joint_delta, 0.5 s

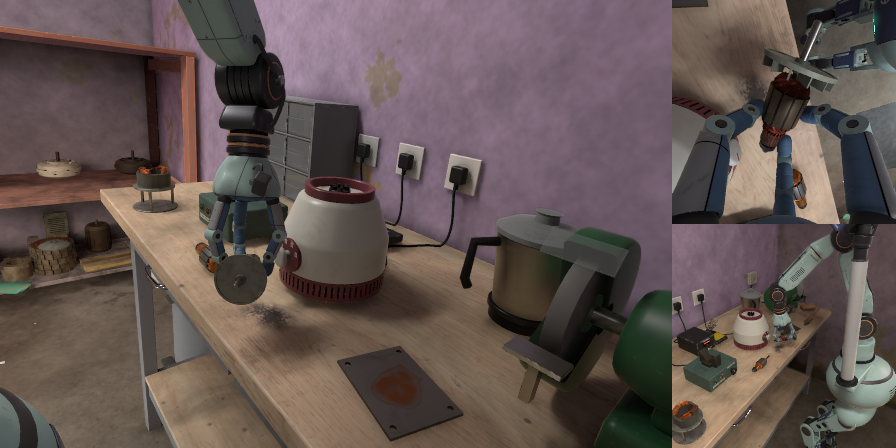R joints -35 11 124 -15 50 -100, 286 166 94, -7 -20 -98, -83 56 -5, 40, tips 0 -32 153, 21 15 146, -22 13 147. Torso joints 272. Camera 148 -345 342, 46 83 -33, 89 -45 9

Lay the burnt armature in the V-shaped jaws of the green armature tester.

R380524372508570474485t500522494i499485497m501487497
